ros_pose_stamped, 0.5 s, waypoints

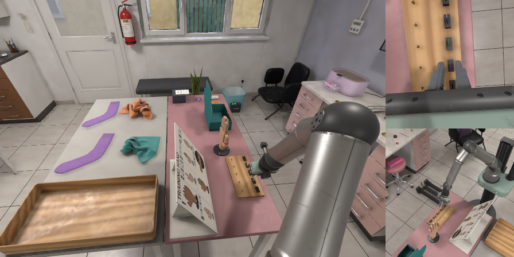R 553 -214 76, 39 0 -92, 0 -100 0, 18. Camera 18 142 794, 78 -7 -62, -9 -100 0
pose: {position: {x: 0.5527, y: -0.2138, z: 0.0762}, orientation: {x: 0.980, y: 0.001, z: 0.199, w: 0.000}}
gripper: {position: 0.0185}

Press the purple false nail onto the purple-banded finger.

pose: {position: {x: 0.5540, y: -0.2140, z: 0.0719}, orientation: {x: 0.980, y: 0.001, z: 0.199, w: 0.001}}
